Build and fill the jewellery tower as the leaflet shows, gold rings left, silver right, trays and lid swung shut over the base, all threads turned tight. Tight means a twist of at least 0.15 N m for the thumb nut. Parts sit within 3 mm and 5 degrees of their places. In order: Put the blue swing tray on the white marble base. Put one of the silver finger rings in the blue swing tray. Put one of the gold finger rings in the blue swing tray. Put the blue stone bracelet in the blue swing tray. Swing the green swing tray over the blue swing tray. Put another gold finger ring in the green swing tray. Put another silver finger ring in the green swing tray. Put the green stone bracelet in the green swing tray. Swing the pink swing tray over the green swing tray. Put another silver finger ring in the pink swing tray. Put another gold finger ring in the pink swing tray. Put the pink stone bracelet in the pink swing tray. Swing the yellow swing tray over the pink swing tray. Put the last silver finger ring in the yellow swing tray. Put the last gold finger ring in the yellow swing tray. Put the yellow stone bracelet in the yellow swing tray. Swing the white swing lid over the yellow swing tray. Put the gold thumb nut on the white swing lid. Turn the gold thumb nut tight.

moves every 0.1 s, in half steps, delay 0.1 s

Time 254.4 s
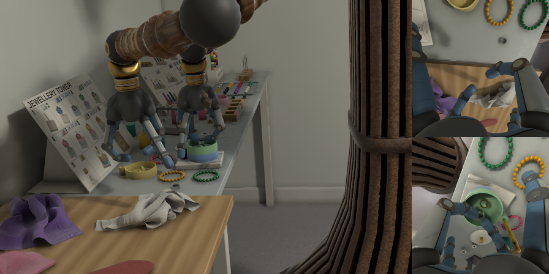C517 R484628655500600500412500547015t500481662i621500675m500515662r379500675e504557757 L444614588500600500578500563038t500529663i646500657m500471663r355500659e499523502

R503500500500498500500t500502499m500498499
R503500500500496500500t500501500m500499500
Rt500499500m500501500
R501498502t500498500m500502500
R501494502t500497500m500503500
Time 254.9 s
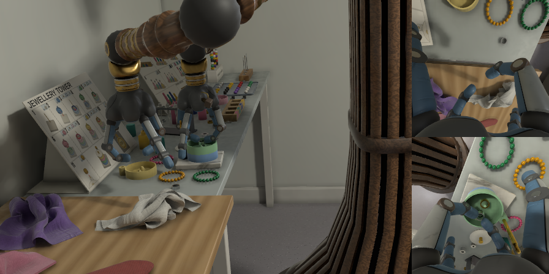C517 R484628655500600500411500545016t500480662i621500675m500516662r379500675e503557757 L444614588500600500578500563038t500529663i646500657m500471663r355500659e499523502

R502488503t500495500i511500494m500507500r489500493 L504498502500502500500
R503476508t500498500i516500490r484500490 L514500509500510500500
R502460516500498500500i516500489r484500489e492478516 L529502515500522500500
R505436534500494500500t500500501i514500490r486500490e493464533 L548504526500538500500
R507420552500492500500i510500492r491500492e500458550 L564508534500550500500
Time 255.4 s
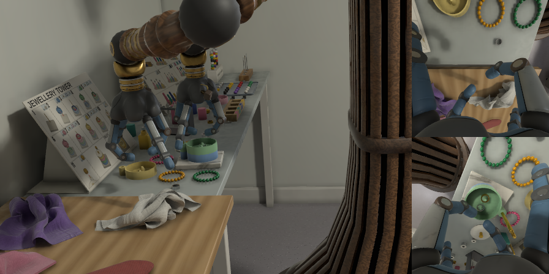C517 R484621657500600500410500544026t500477662i637500665m500523662r363500665e503555759 L448615590500600500585500553038t500529663i646500657m500471663r355500659e499523502

R509416574499490498500i506500495r494500495e514452567 L577510542500560500500e483486508
R510422593502488499500i502500498e529448581 L584510544500566500500e477484513
R512444609502486499500i505500496e549448591 L584510544500566500500e473488518
R511468617502484499500r495500496e568450599 L584512544499566498500e470492523
R511490623500484497500i503500497e584454597 L584516544499566498500e465496529
